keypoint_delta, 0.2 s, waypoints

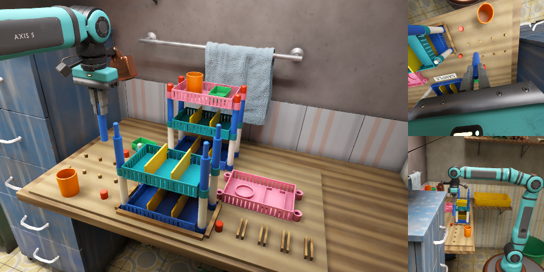R -279 316 703, 0 100 1, -94 0 33, 11. Camera 563, 2 48 88, 100 -5 0

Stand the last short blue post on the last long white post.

R596458454491500504511500497
